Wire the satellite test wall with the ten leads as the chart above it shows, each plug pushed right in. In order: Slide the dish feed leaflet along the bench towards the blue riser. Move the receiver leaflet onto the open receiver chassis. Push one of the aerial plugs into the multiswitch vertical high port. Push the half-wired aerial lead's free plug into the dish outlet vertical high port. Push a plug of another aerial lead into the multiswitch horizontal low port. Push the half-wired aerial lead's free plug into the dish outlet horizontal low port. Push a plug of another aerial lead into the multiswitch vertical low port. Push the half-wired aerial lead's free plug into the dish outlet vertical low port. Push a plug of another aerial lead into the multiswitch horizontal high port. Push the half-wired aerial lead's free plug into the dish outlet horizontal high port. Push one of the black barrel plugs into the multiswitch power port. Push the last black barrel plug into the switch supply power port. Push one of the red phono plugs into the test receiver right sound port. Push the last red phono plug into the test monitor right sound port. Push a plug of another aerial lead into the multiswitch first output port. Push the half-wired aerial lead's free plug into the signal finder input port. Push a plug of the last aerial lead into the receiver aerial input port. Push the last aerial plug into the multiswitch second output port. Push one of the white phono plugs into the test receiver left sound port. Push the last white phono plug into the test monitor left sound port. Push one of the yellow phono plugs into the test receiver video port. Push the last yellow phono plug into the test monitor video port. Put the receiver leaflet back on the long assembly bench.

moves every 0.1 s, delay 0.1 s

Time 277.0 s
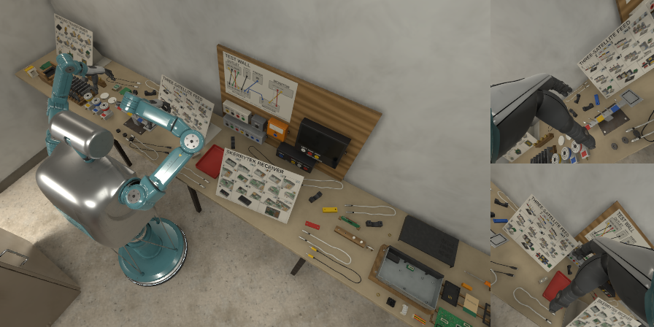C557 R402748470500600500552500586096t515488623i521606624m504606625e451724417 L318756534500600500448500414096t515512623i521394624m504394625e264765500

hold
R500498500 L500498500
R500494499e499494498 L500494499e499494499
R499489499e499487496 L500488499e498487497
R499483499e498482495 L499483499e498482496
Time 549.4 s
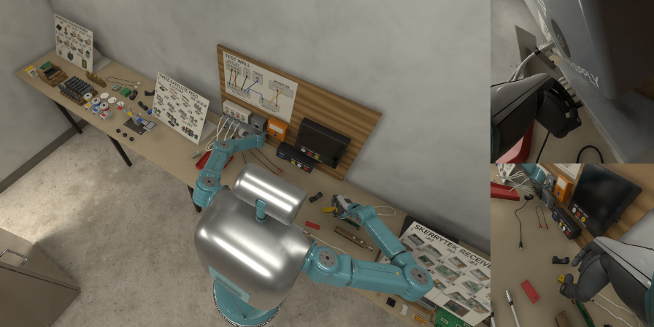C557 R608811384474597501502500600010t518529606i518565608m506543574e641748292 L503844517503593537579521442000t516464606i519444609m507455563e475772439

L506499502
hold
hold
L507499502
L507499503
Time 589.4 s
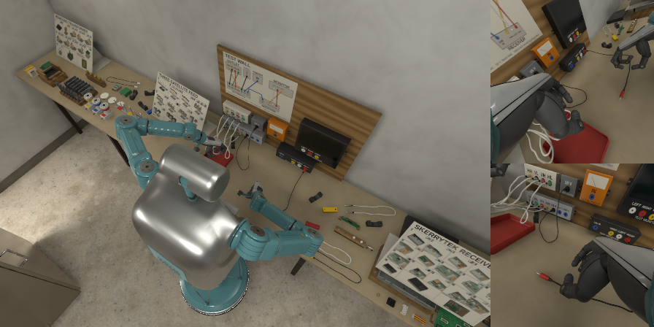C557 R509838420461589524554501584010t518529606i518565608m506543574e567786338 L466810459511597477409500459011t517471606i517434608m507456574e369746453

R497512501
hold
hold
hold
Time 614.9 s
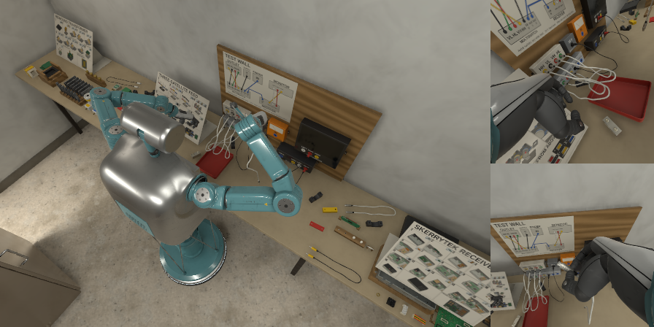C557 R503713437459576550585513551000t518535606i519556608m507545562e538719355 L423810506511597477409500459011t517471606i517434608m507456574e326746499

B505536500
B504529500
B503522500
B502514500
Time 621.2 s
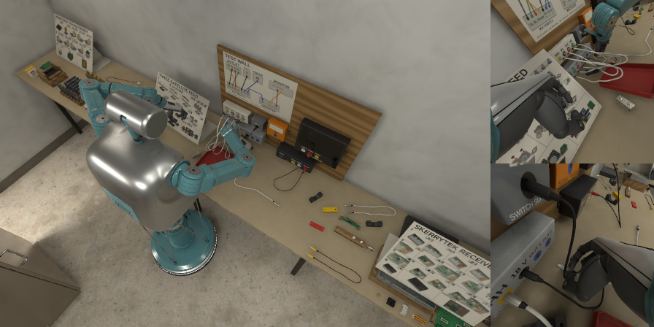C557 R504844500502588547581526447000t517535607i521555609m507546563e502777424 L408810519511597477409500459011t517471606i517434608m507456574e310747513

hold
hold
R502502504500501500500
R505503508500502500500
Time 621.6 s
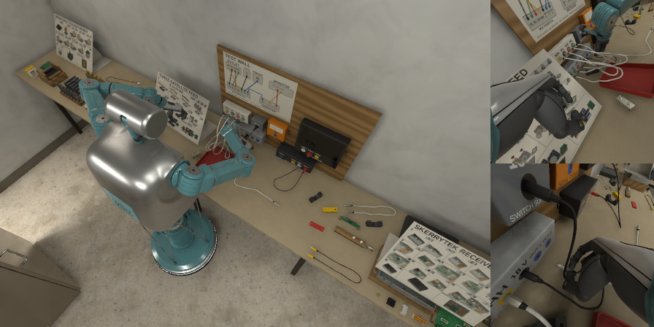C557 R504844500502588547581526447000t517535607i521555609m507546563e502777424 L408810519511597477409500459011t517471606i517434608m507456574e310747513

R507504512500503500500
R509504514500504501500
R508504513499503501500
R506503510499502500500
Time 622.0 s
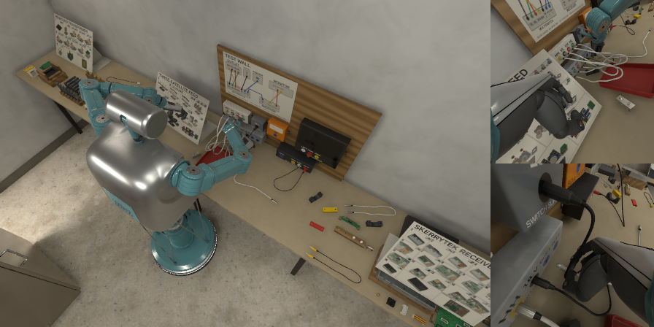C557 R508846505504589546578526443000t517535607i521555609m507546563e498777429 L408810519511597477409500459011t517471606i517434608m507456574e310747513

R503502505
R501501502
hold
hold
R501500501
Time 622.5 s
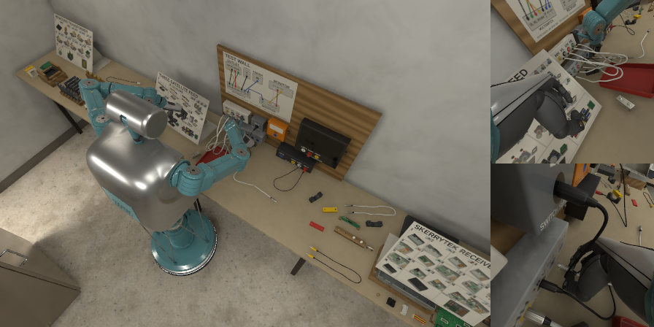C557 R509846507504589546577526442000t517535607i521555609m507546563e495776432 L408810519511597477409500459011t517471606i517434608m507456574e310747513

R502500502
R502500503
R502500503
R502500504
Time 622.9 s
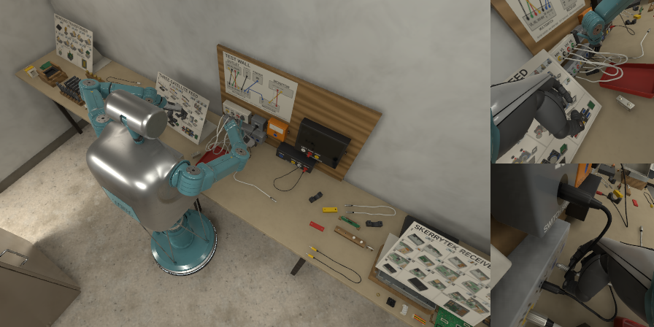C557 R510846508504589546577526442000t517535607i521555609m507546563e494776432 L408810519511597477409500459011t517471606i517434608m507456574e310747513

R503499505500501500500
R502495505
R501492505t502511494i500489493
R500493505t503513493i500487492
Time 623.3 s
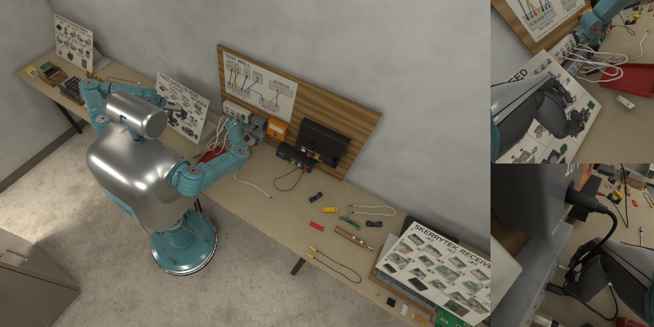C557 R510845509505589545577526441000t516535607i521555609m507546563e493776434 L408810519511597477409500459011t517471606i517434608m507456574e310747513

Rt504515491i502485490
Rt504517490i504484489
R501498502t504519489i504482488
Rt504520487i505481486
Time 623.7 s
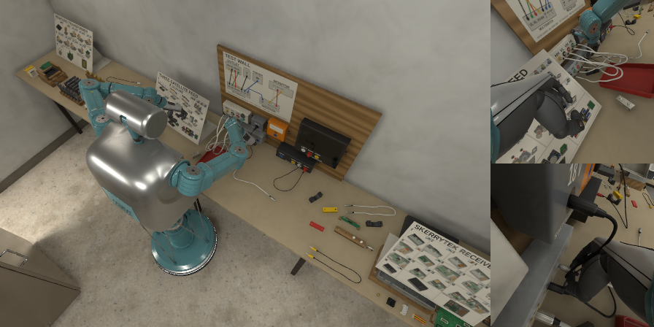C557 R510845510505589545577526441000t516535606i519555609m507546563e493775434 L408810519511597477409500459011t517471606i517434608m507456574e310747513

hold
R503497503501499500500
R504497504501497500500
R504496505
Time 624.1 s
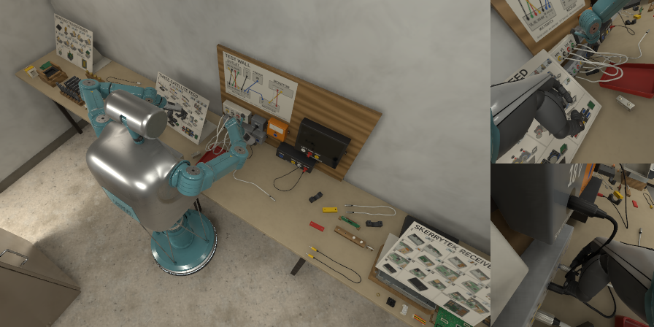C557 R510844510504589546577526442000t516536606i518555609m507546563e493775434 L408810519511597477409500459011t517471606i517434608m507456574e310747513

R504496507
R504497508
R504497509
R504496508
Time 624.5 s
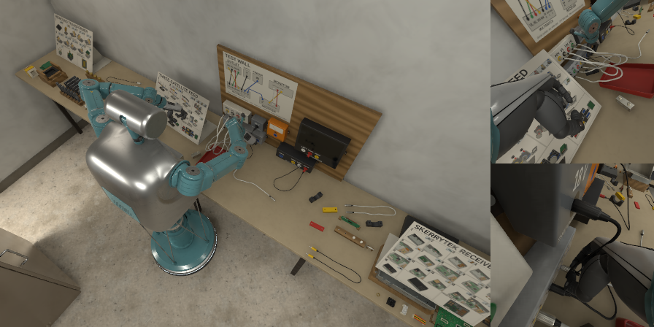C557 R511844510503589545578526443000t515536606i518556609m507546563e493775434 L408810519511597477409500459011t517471606i517434608m507456574e310747513

R503496506
R502496505
R502497505
hold
hold
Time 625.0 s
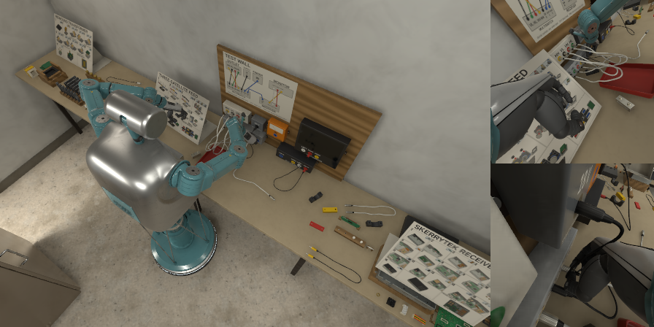C557 R511844511503589546578526443000t515536606i518556609m507546563e492775435 L408810519511597477409500459011t517471606i517434608m507456574e310747513

L505505494498497499500
R503498506 L510510485496494498500
L517517473493490496500
L523521464491487495500
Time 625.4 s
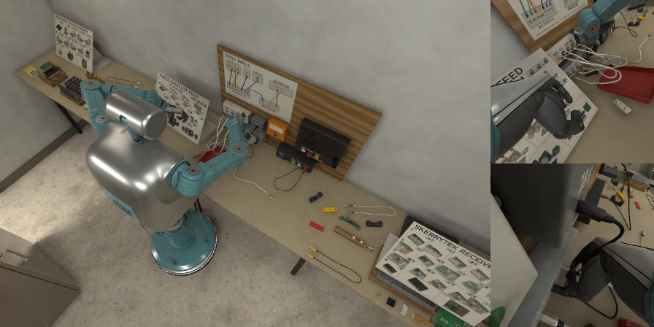C557 R511844511503589546578526443000t515536606i518556609m507546563e492775435 L411813515514595474412500453011t517471606i517434608m507456574e311748513

R504498506 L523520465491488494500
L518515473493490495500
R502498503 L510509485496494497500
R501498501 L504504495
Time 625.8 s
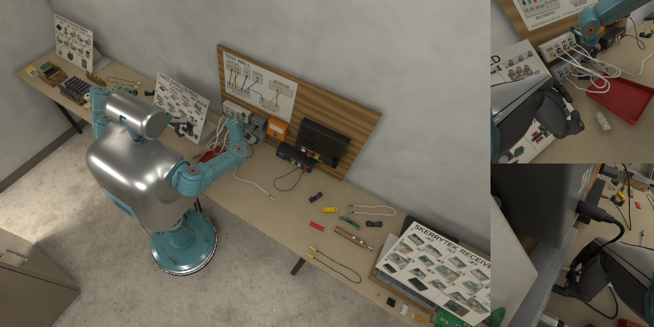C557 R511844511503589546578526443000t515536606i518556609m507546563e492775435 L419820500526591466420500440011t517471606i517434608m507456574e317759514

R500498499t504514492i503486490m500499502 L501502500500499499500
R500499497t504503499i501499496m500498507
R500498497t502494501i499508498m500500508
R500497497t502492502i499510499m500498508
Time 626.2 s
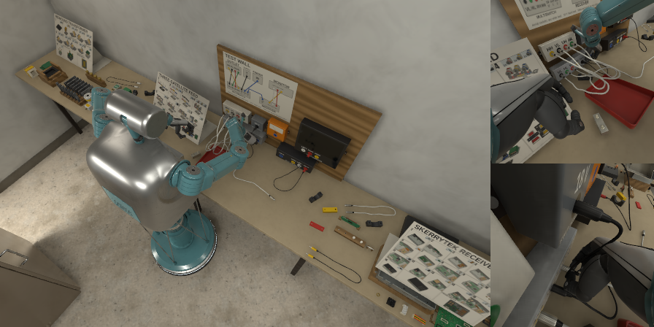C557 R511844511503589546578526444001t517535607i519558607m507544569e494775434 L420821500528590466421501438011t517471606i517434608m507456574e317761514

R499495495t501491501i498510500m499500506
R498491491t500496499i499504500m499500502e513495492
R500486482500498500500t500500499m500501502
R504483472500496500500i500499500m500500501
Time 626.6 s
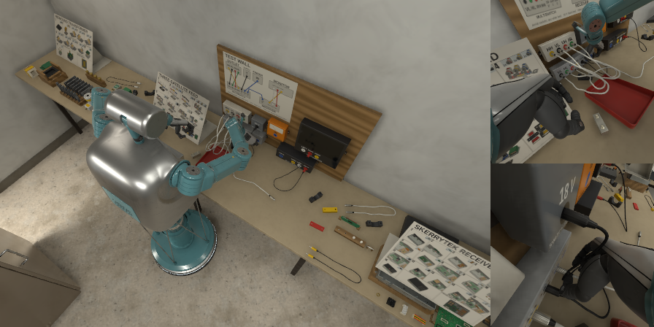C557 R511841508504588546578526444013t518528607i517566607m506544573e497774432 L420821500527590466421501438011t517471606i517434608m507456574e317761514

R509481462500493500500
R512480456499490500500
R511480457499486500500
R507482461498482499500e527483454
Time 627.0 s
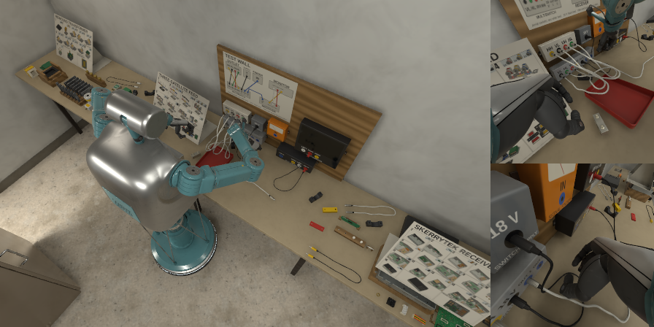C557 R514832491499589546585526454011t518529607i517566607m506543574e511771415 L420821500527590466421501438011t517471606i517434608m507456574e317761514

R500485470497475498500e521481460
R493486480497469498500e515483466
R489488486497466497500e511486471
R487489488497464496500e510484473
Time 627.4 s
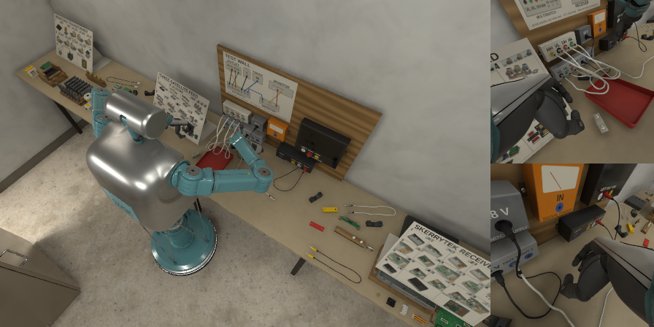C557 R513826479484590540597522489011t518529607i517566607m506543574e520764398 L420821500527590466421501438011t517471606i517434608m507456574e317761514

R486489489498464495500
R486488489499464495500
R486488489499463495500
R486489489500463495500
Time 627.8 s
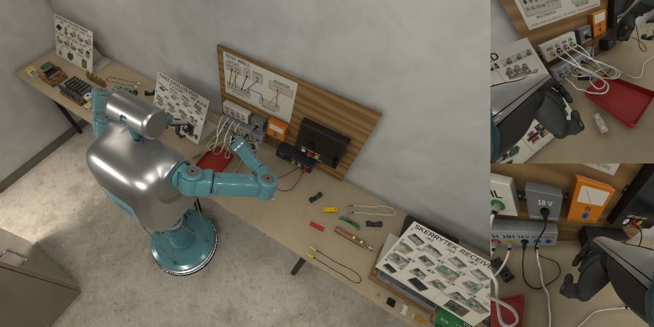C557 R506821474474593526590514541011t518529607i517566607m506543574e524758386 L420821500527590466421501438011t517471606i517434608m507456574e317761514

R486489490501464495500
R485489490501464495500e502485481
R485489489502464496500e501484483
R485488489503464496500
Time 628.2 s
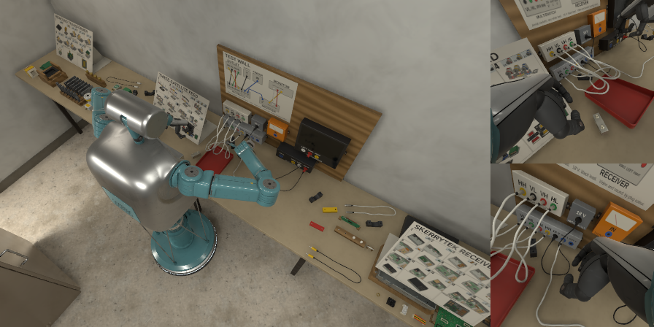C557 R500816469471595511557507582011t518529607i517566607m506543574e525752377 L420821500527590466421501438011t517471606i517434608m507456574e317761514

R486489490503465496500
R487490491503468497500
R490493494503476498500
R494495496502484499500
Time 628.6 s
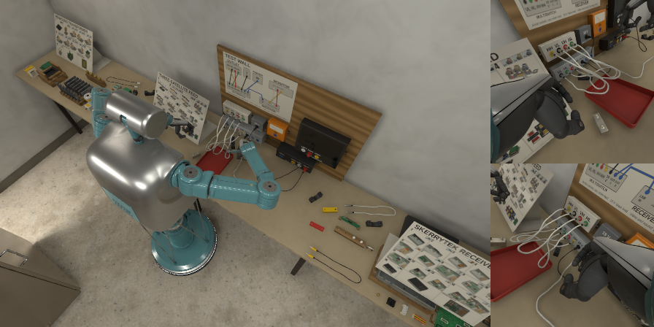C557 R494811464473596502509500600011t518529607i517566607m506543574e525747371 L420821500527590466421501438011t517471606i517434608m507456574e317761514

R497498497501492500500
hold
hold
hold
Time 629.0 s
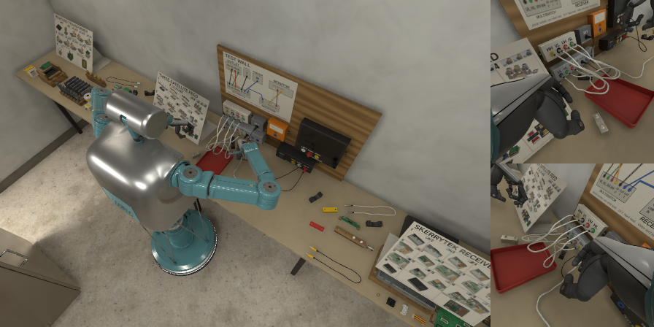C557 R493811463473596501502499600011t518529607i517566607m506543574e525747371 L420821500527590466421501438011t517471606i517434608m507456574e317761514

hold
hold
L500500499
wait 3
B500498500
B500492500
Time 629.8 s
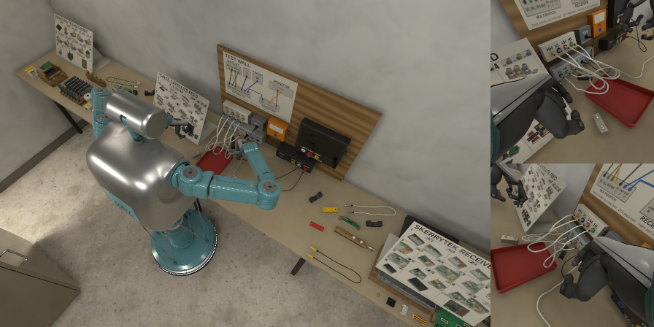C557 R493811463473596501502499600011t518529607i517566607m506543574e525747371 L420821500527590466421501438011t517471606i517434608m507456574e317761514

B500483500
L502500499 B500475500
L502500499500500501500 B500467500
R501500500 B500459500
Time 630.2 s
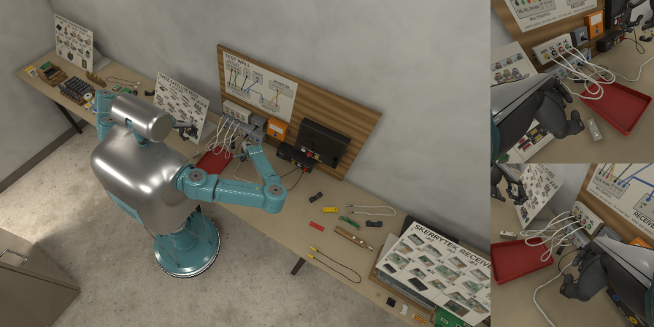C557 R502811457473596501502499600011t518529607i517566607m506543574e534747365 L429821494527590466421501438011t517471606i517434608m507456574e327761508

B500453500
B499447501
B499442501
B500438500
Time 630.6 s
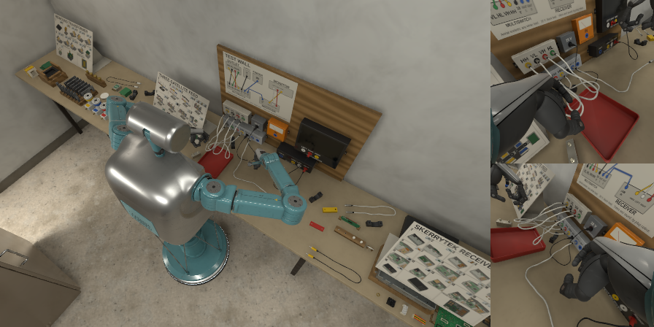C557 R518811447473596501502499600011t518529607i517566607m506543574e548747356 L445821483527590466421500438011t517471606i517434608m507456574e340761498

B500436500
B500434500
B500432500
B500432500
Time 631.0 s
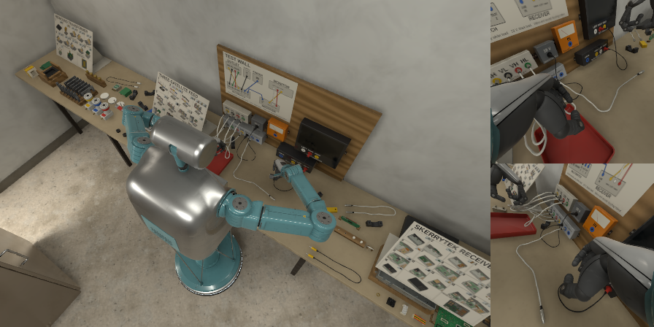C557 R543811430473596501502499600011t518529607i517566607m506543574e572747340 L470821467527590466421500438011t517471606i517434608m507456574e364761483

B499434501
B499437501
B500440500
B500444500
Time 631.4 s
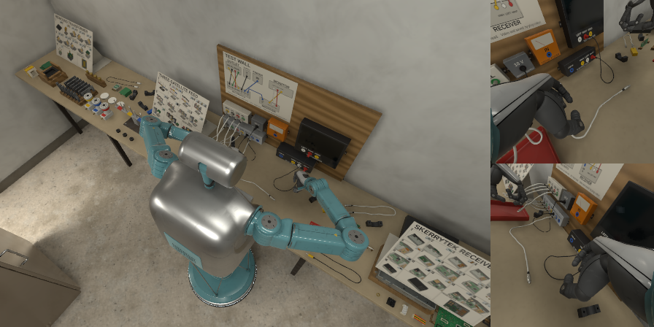C557 R570811412473596501502499600011t518529607i517566607m506543574e602747320 L497821448527590466421500438011t517471606i517434608m507456574e395761462

B500449500
B500455500
B500462500
B500470500
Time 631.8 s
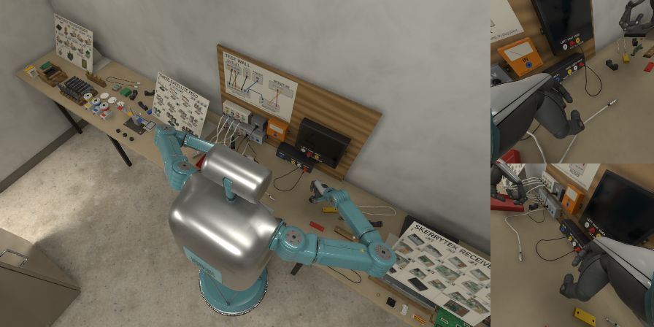C557 R586811402473596501502499600011t518529607i517566607m506543574e616747311 L513821438527590466421500438011t517471606i517434608m507456574e409761453

B500478500
B500486500
B500494500
hold
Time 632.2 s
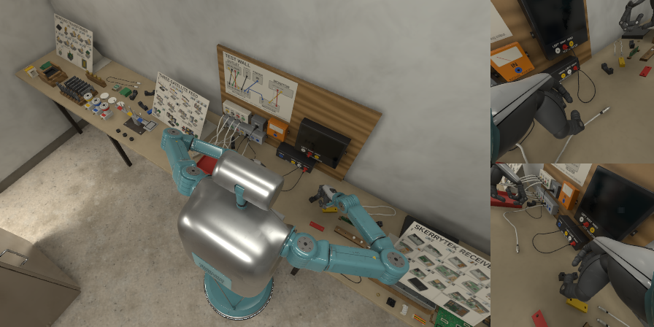C557 R593811397473596501502499600011t518529607i517566607m506543574e626747305 L521821433527590466421500438011t517471606i517434608m507456574e418761447

hold
L504507498500499500500
L510515496500497500500
L517527493499495499500
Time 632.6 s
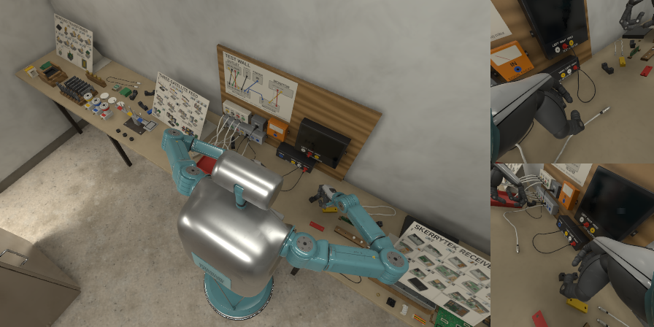C557 R593811397473596501502499600011t518529607i517566607m506543574e625747305 L522824433527590467423500437011t517471606i517434608m507456574e420764447

L522536491498494499500
L522540491499494499500
L519538492500495499500
L512528495500496499500
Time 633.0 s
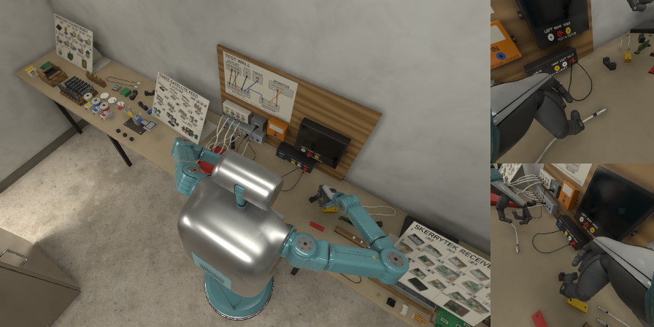C557 R593811397473596501502499600011t518529607i517566607m506543574e625747305 L530838430531589467427500431011t517471606i517434608m507456574e427775445

L505518498e507511495
L501509499
hold
hold
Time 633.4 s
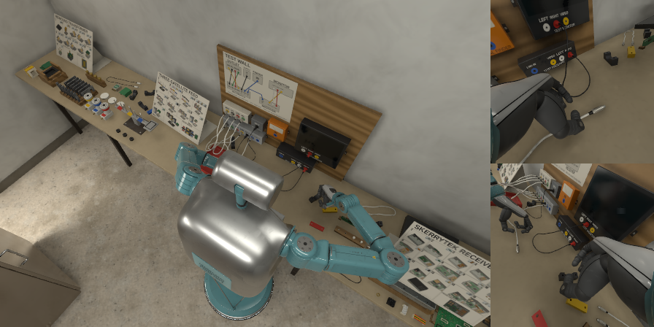C557 R593811397473596501502499600011t518529607i517566607m506543574e625747305 L533845429532589468429500429011t517471606i517434608m507456574e431781443

hold
L504504496
L509509491
L515514485
L517518483500499500500
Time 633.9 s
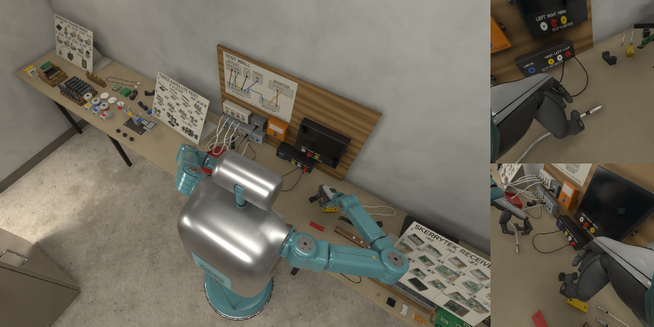C557 R593811397473596501502499600011t518529607i517566607m506543574e625747305 L534847427532589468429500429011t517471606i517434608m507456574e433783441

L513518486
L507515492t500497500i500503500
L503512497t500495500i500505500
L501511499
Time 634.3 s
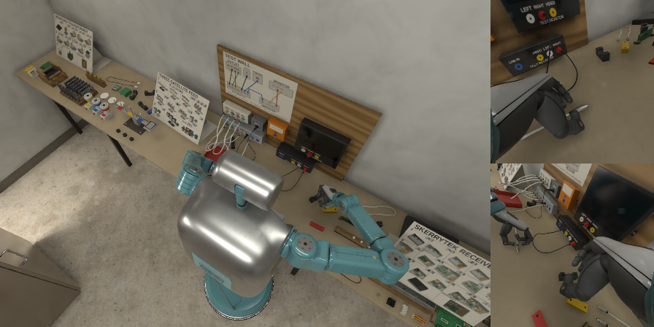C557 R593811397473596501502499600011t518529607i517566607m506543574e625747305 L540855421532589468430500429009t517469606i518436608m507456574e440791437

L500507500i500505500
L500503500i500505500
Lt500499500i500505500
Li500501500
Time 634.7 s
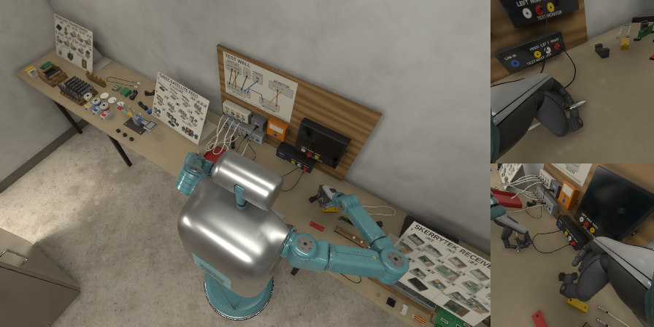C557 R593811397473596501502499600011t518529607i517566607m506543574e625747305 L540857421533589468430500429003t518466606i518441608m507456574e440792436

Lt501495497i501506497m500500499
Lt502488493i503512492m500500497
Lt502486492i503514491
Lt501490495i502510494m500500497
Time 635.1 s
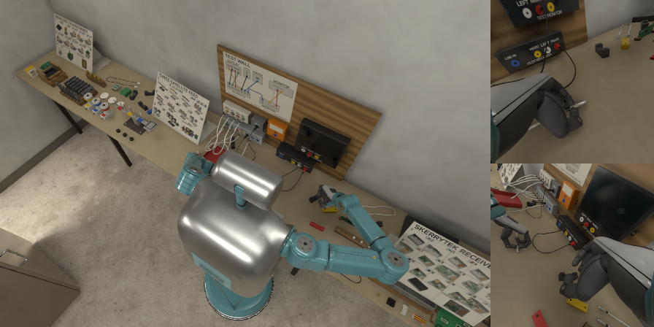C557 R593811397473596501502499600011t518529607i517566607m506543574e625747305 L540857421532589468430500429000t518465605i519444607m507456573e440792436

Lt500493497i501508497m500500497
Lm500500497
Lm500500497
L500499500t501491495i502510494m500500497
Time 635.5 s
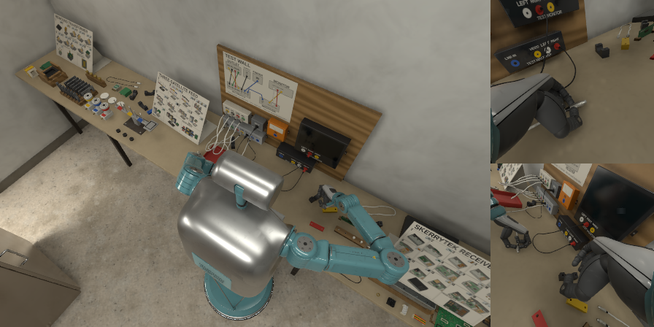C557 R593811397473596501502499600011t518529607i517566607m506543574e625747305 L540857421533589468430500429000t518465606i519444608m507456568e440792436

L500496500t501488494i502511493m500500497e501496504
L500489501499499500500t501492496i502508496m500500497
L499482503499497501500m500500497
L497477510498491503500m500499498
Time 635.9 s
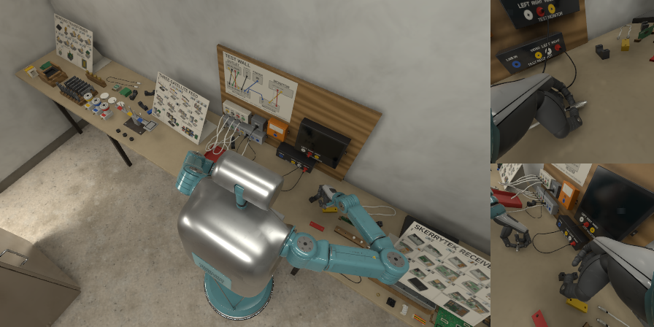C557 R593811397473596501502499600011t518529607i517566607m506543574e625747305 L540854421533589468431499428000t518465606i521444608m507456565e439790438

L495473519496483504500m500499498
L493471528494475505500
L491471533492470506500t502490494i501510494e502491507
L490472536491468506500t502488493i501511493e505490509
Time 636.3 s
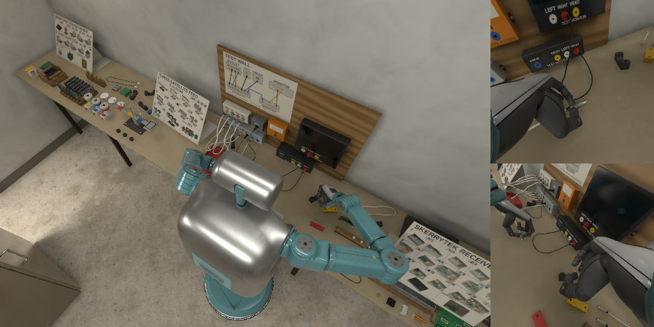C557 R593811397473596501502499600011t518529607i517566607m506543574e625747305 L538842431536589471454490412000t518465606i520444608m507455562e438786440

L490473537490466505500t502486492i501513491
L490474537489466504500t502484491i500515490
L490474537489466502500t502483490i501516489
L490474537489466501500t503482489i503517488e508492507
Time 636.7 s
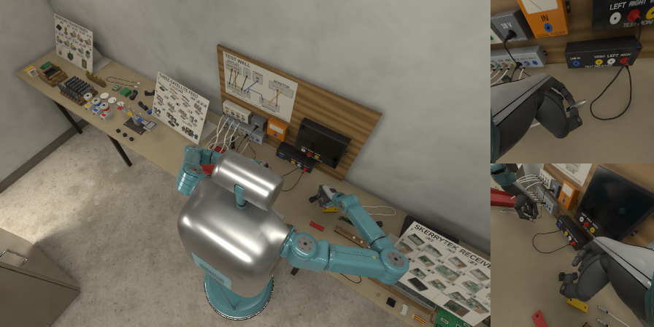C557 R593811397473596501502499600011t518529607i517566607m506543574e625747305 L533830447543587477503474404000t518464606i519444608m507455562e441784443

L491476537489467500500e509491507
L493478537490468498500e510493506
L495480536491469497500e511495504
L502484536493471497500e518496504
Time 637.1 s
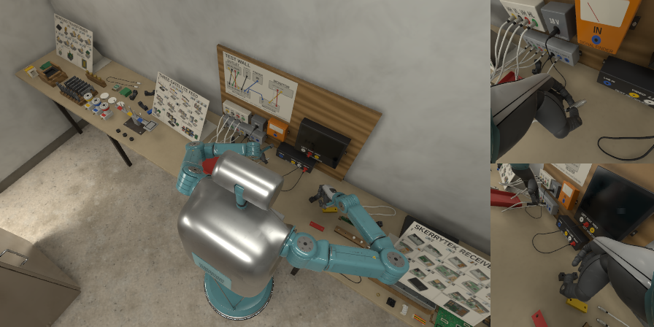C557 R593811397473596501502499600011t518529607i517566607m506543574e625747305 L530821461553584486541460418000t518464606i519444608m507455562e443781445

L509489536496475498500
L516495534498480499500
L519498531500484500500
L516499524501488500500
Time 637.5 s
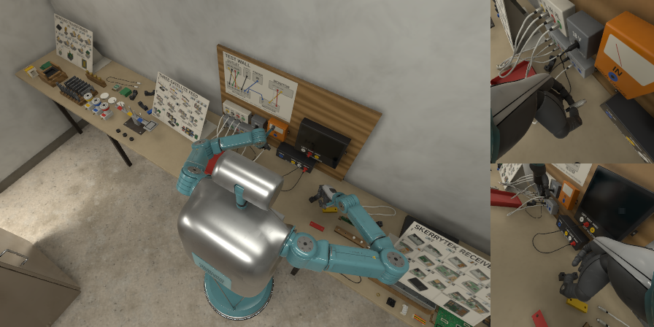C557 R593811397473596501502499600011t518529607i517566607m506543574e625747305 L534816477558581500566452442000t518464606i519444608m507455562e453779446

L511500515501492500500
L505500507501496500500
Lt503486492i503514491
Lt502490494i502510494m500499499
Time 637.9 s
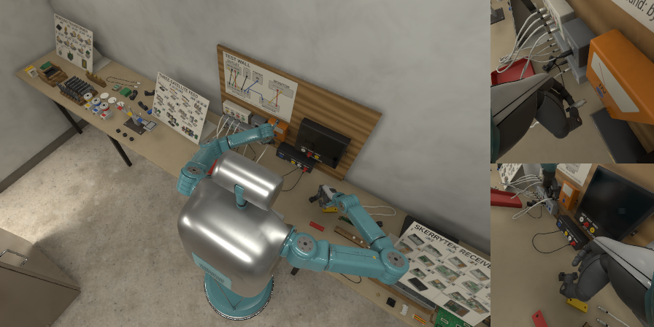C557 R593811397473596501502499600011t518529607i517566607m506543574e625747305 L539816484558581509574453451000t518464606i519444608m507455562e462778446

L500500500t502493496i502507496
Li501507496
Li500508495m500500501
hold
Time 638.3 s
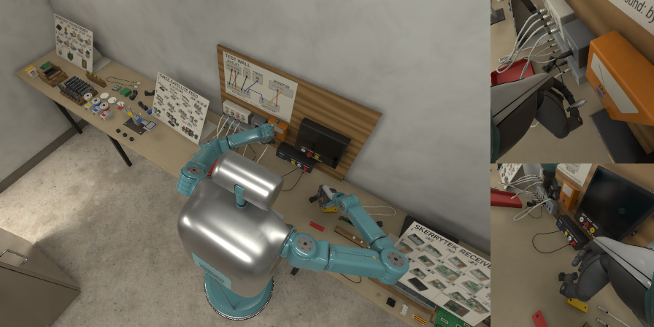C557 R593811397473596501502499600011t518529607i517566607m506543574e625747305 L539816484558581509574453451001t519465606i520444608m507454561e462778446

L502501504498500501500
L505501508495500503500
L506501510494500504500
L506500510494500504500
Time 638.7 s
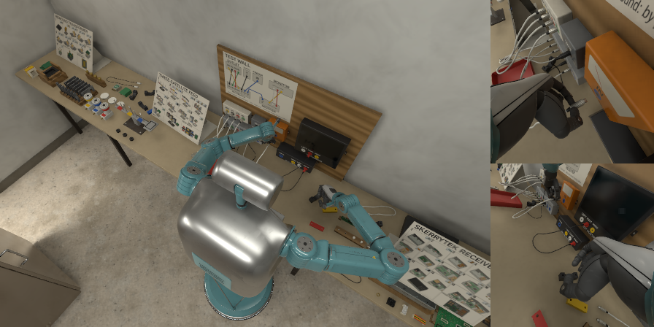C557 R593811397473596501502499600011t518529607i517566607m506543574e625747305 L539816486556582506574453453001t519465606i520444608m507454562e465777447

L504500507496501503500
hold
hold
hold
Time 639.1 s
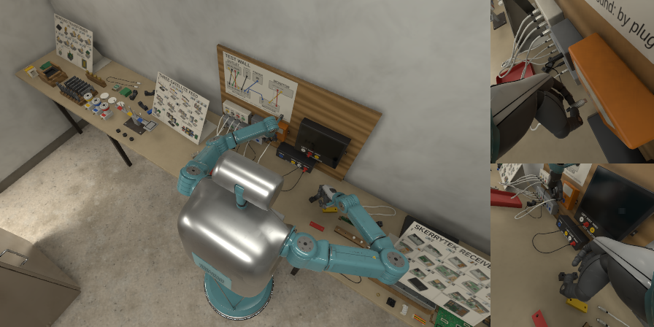C557 R593811397473596501502499600011t518529607i517566607m506543574e625747305 L541817489553585500576453455001t519465606i520444608m507454562e470774447

hold
hold
hold
L500498501
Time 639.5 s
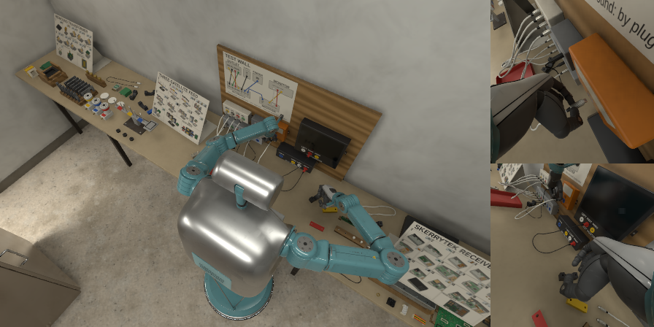C557 R593811397473596501502499600011t518529607i517566607m506543574e625747305 L541817489553585501576453455001t519465606i520444608m507454562e470774447

L501497502
L502498503
L502499503
L503500504
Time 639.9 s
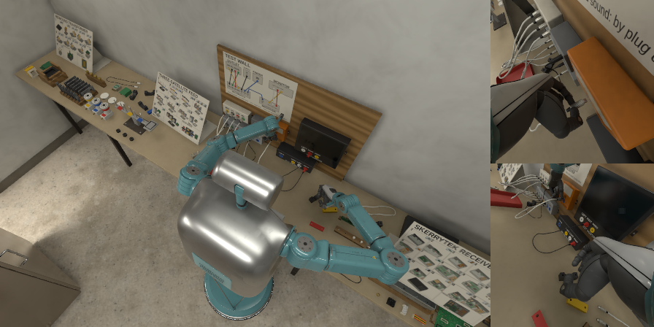C557 R593811397473596501502499600011t518529607i517566607m506543574e625747305 L541816490553585501576453455001t519465606i520444608m507454562e471773447

L503500504
L504499504
L504498504501501500500t501491496m500501500
Lt502489495i501510494
